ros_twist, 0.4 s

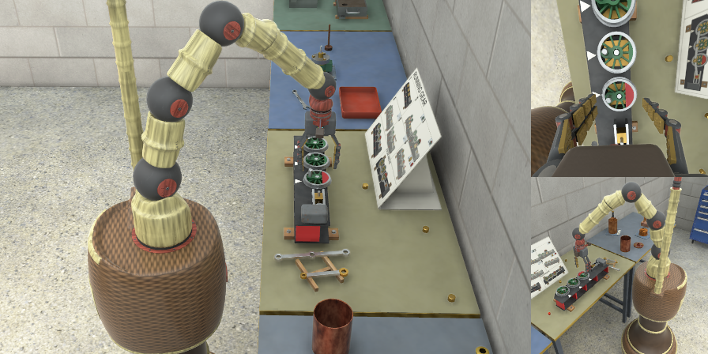R 522 226 161, 0 1 -100, 98 -18 0, 92. Base. Camera 135 -1421 1345, 11 80 -59, 99 -14 -1

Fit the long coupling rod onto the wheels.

twist: {linear: {x: -0.060, y: -0.151, z: 0.051}, angular: {x: 0.00, y: -0.01, z: -0.80}}
gripper: {position: 0.072}
cmd_vel: {linear: {x: 0.000, y: 0.000}, angular: {z: 0.000}}
